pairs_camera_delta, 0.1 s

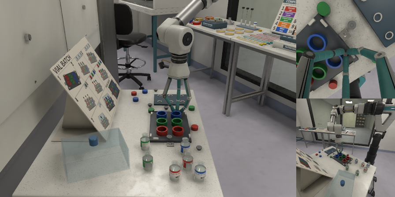R 114 46 1050, 1 90 44, 95 -15 28, 8, tips 0 -9 200, 8 5 199, -10 7 200. Base. Camera 536, -1 -89 -45

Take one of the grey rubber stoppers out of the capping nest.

position x=+0 y=-8 z=-4 grip=-8 thumb thumb_x=+0 thumb_y=+5 thumb_z=-2 index index_x=-4 index_y=-3 index_z=-2 middle middle_x=+7 middle_y=-4 middle_z=-3 | base forward=+0 left=+0 turn_left=+0.0
